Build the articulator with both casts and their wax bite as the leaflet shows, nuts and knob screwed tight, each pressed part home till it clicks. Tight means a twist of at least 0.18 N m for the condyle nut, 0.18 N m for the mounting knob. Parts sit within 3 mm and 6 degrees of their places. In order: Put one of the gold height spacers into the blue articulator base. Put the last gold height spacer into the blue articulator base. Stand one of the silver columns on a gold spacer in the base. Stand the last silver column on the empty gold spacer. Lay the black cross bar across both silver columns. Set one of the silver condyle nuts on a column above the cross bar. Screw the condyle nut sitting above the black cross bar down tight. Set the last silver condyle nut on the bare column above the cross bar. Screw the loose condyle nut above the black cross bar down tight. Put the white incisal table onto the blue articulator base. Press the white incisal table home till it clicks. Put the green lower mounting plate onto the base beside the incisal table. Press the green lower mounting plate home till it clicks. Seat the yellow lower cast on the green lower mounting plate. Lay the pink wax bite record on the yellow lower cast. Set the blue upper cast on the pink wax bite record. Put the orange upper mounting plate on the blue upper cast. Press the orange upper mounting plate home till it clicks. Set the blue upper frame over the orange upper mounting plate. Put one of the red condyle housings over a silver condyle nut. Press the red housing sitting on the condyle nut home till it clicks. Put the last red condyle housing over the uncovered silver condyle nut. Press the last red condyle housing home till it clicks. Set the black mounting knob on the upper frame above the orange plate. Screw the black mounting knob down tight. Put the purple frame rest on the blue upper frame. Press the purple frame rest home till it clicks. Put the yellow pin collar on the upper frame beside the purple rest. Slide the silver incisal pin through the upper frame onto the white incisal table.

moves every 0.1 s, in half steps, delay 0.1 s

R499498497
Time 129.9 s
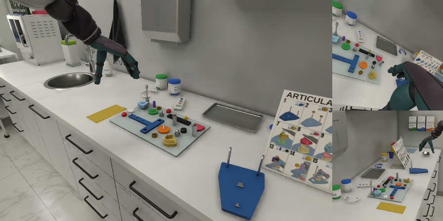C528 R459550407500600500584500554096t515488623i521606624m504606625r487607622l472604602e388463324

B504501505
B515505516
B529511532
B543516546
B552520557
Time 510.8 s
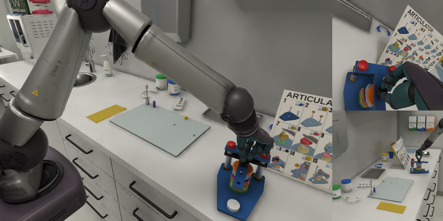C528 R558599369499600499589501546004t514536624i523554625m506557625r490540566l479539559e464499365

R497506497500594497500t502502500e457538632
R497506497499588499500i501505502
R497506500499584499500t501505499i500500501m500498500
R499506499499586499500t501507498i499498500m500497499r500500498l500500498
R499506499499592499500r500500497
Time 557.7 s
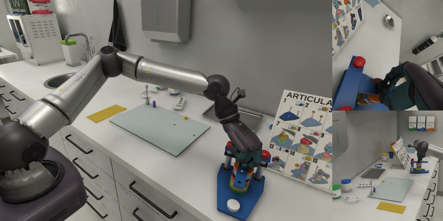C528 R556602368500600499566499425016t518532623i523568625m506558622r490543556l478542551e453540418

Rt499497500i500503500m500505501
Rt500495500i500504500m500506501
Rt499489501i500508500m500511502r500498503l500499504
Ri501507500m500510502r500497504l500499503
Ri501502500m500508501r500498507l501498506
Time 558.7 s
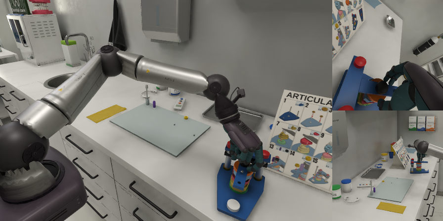C528 R556601368500600499567499426040t515520624i524575625m506574625r490541564l478540558e452539417

R473420551500480500500m500495500e447454504
R449426593500462500500t500505500i500495500m500495500e410444510
R430446632500444500500i500498500m500498500e382436511
R419464652500432500500t500510498i500495499m500495498r500500498l500500498e372432504
R414480659501426501500t500504499i500498499m500497499r500500499l500500499e376432493
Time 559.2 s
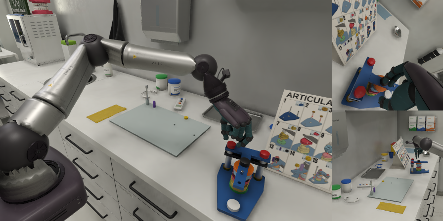C528 R549589383500600499580499440028t515525624i524569625m506569625r490540566l479539560e441531418

R413490661501422501500t500498500i500500501m501500500r500500501l500500501e385434482
R413496661501422501500i500502501r500500501l500500501
R414500662500422500500m500502501
R414502662500422500500
R414506662500422500500e447446459
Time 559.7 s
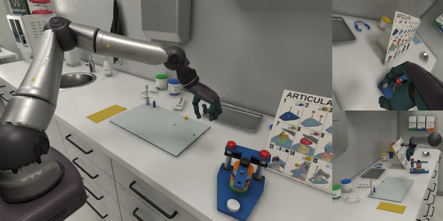C528 R530588417500600499600500493028t515525624i524568626m506568625r490540566l478539560e416516414

R414508662501422501500e464452460
R414512662503422500500e481458463
R415514661503422500500
R415518661503422500500
R415520661503424500500
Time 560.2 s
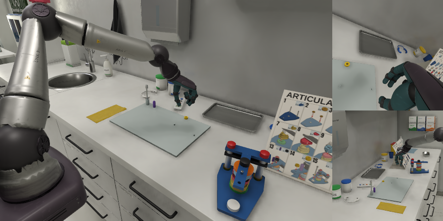C528 R515590446500600499592500539028t515525624i524568626m506568625r490540566l478539560e412509408

R417522659503424500500e533494492
R417526659501422501500
R417530659500422500500
R416536658501422501500
R417542657503422500500e557546537
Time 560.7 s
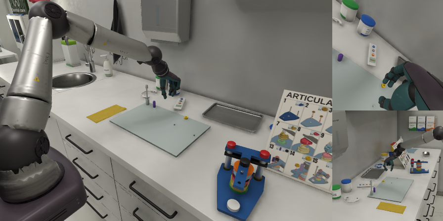C528 R497596480501600499556501583028t515525624i524568626m506568625r490540566l478539560e420509407

R420550654503424500500
R423560648503424500500
R433572632501434501500
R444576609501448501500
R463560570501466501500
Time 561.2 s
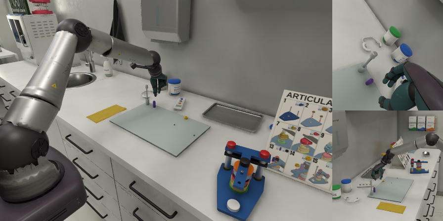C528 R483608508501600499512501599028t515525624i524568626m506568625r490540566l478539560e430523417

R479538537
hold
hold
R500502497501500501500
hold
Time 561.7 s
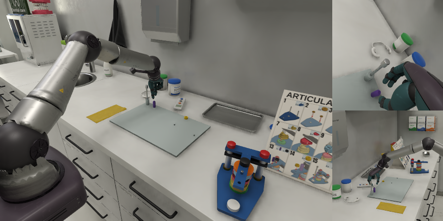C528 R480613514501600500504500600028t515525624i524568626m506568625r490540566l478539560e433529419

hold
R503528497
R504556499e510534515
R501568499e510540518
R501554499t500504500i500494500m500495500e506534516
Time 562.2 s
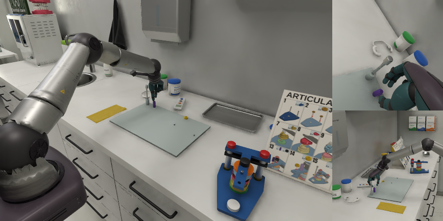C528 R480619514500600500504500600028t515525624i524568626m506568625r490540566l478539560e434532421

R500530497
Rt500504501i500494500m500495500
Rt500504501i500494500m500495500
Rt500504500i500494500m500495500
Rt500506500i500494500m500495500
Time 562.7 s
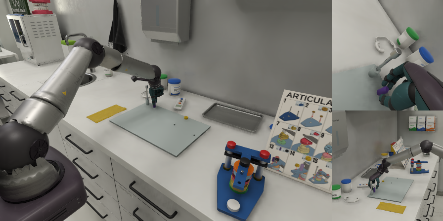C528 R480623514500600500504500600015t516530625i524560626m506561626r490540566l478539560e434534422

Rt499506500m500495500
Rt500501499i500498499m500499499
Rt500505498i499496498m500498498r500500499l501500499
Rt501508497i499495498m500497498r500500497l501500497
R500492497i499496499
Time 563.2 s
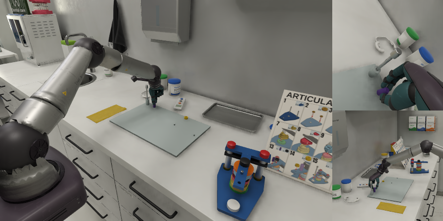C528 R480623514500600500504500600009t515533624i524556625m506558625r490540565l479539558e434534422

R500464497r500500497l501500497
R503430492501502501500m500496499r500500497l501500498
R516400464500508500500l500500498
R531386430500514500500r500500497l500500498
R547392394500518500500
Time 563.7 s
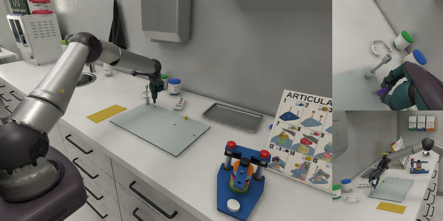C528 R482611510500600500507500600008t515533624i524556626m506558625r490540560l479539555e433526418

R559406367500522500500r500501498l500501498e489398430
R567426352499522501500e494406427
R570442344499522501500e499416426
R572452340499522501500r500501499l500501499e504426427
R572460337500522500500e506434425
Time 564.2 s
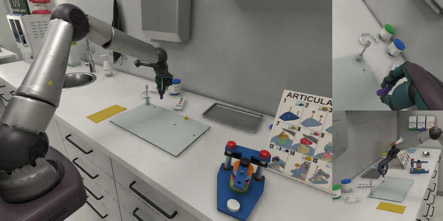C528 R495596483500600500522500598008t515533624i524556626m506558625r490541558l478540553e432507403

R572464337500524500500
R573468336500524500500
R573472336499522501500
R575476334499522501500
R575480334499522501500e517470444
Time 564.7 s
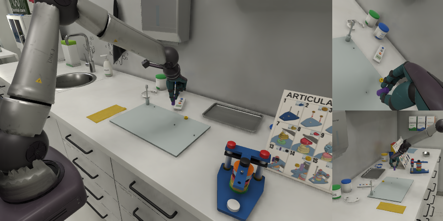C528 R508591456500600501535499594008t515533624i524556626m506558625r490542558l478541552e433498392

R575482334500522500500e517474450
R573484336500522500500
R573484336500524500500
R573486336500524500500
R573490336499524501500
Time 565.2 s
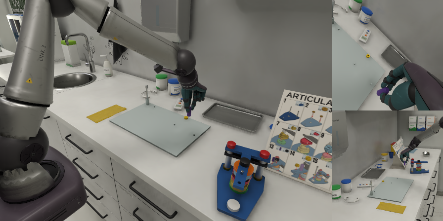C528 R524587421500600501550499586008t515533624i524556626m506558625r490542558l478541552e438492379

R573492336500522500500e539502471
R575494334500522500500
R574496333499522499500
R575498334499522499500
R572500334499524499500
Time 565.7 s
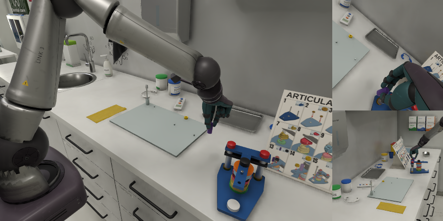C528 R537586393500600501562499579008t515533624i524556626m506558625r490542558l478541552e445492374

R572504337500524500500e572526476
R567508347500522500500e574530477
R559510365500518500500
R541508405500512500500
hold
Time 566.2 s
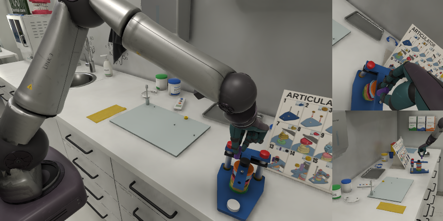C528 R551588362500600501573500569008t515533624i524556626m506558625r490542558l478541552e460498369

hold
R500498494499502499500
hold
hold
hold
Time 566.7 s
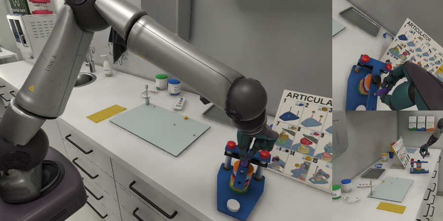C528 R553588359500600500574500567008t515533624i524556626m506558625r490542558l478541552e461498368

R499520501497500497500
R500538503496500496500
R498548504
R499542501
R497530500t502507498m500496498r499501499
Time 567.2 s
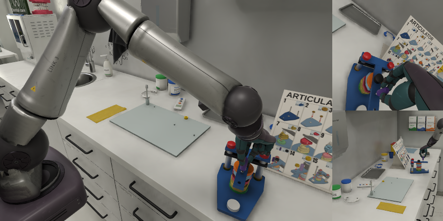C528 R553594360502600499574500567008t515533624i524556626m506558625r490542558l478541552e463500369

R497520500
R494510500
R493504498
R493500498
hold
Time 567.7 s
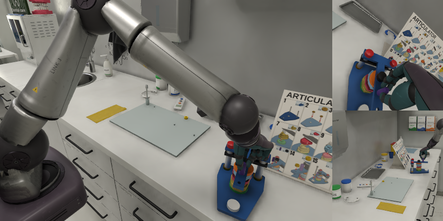C528 R552597360502600499574499567008t516533624i524556626m506558625r490542557l478541552e464500368

hold
hold
Rt500505499i499497499m500497499
Rt500502500i500499500m500499500
Rt500499500i500501500m500501500
